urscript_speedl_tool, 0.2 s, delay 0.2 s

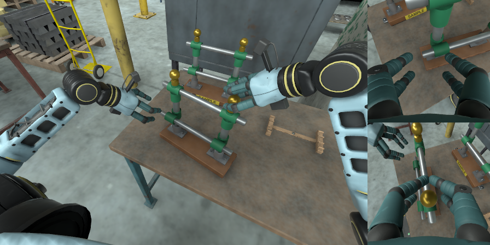R 124 283 347, -52 66 55, 73 0 68, 0, tips 19 -6 131, 19 7 130, -19 30 131, -19 -30 131. L -116 408 425, 56 71 42, 57 3 -82, 51, tips 19 34 131, 19 -34 131, -19 -33 131, -19 34 131. Base. Camera 610, 0 75 66, 100 0 0

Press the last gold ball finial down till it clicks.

speedl(in_tool([-0.026, 0.001, -0.026, 0.01, -0.05, 0.01]), a=5) # right
rq_move(255) # right
set_thumb([0.000, 0.000, 0.000]) # right
set_index([0.000, 0.000, 0.000]) # right
set_middle([0.000, -0.013, 0.000]) # right
set_ring([0.000, 0.017, 0.000]) # right
speedl(in_tool([0.000, 0.000, 0.000, 0.00, 0.00, 0.00]), a=5) # left
rq_move(137) # left
set_thumb([0.000, 0.000, 0.000]) # left
set_index([0.000, 0.000, 0.000]) # left
set_middle([0.000, 0.000, 0.000]) # left
set_ring([0.000, 0.000, 0.000]) # left
set_base([0.000, 0.000, 0.00])
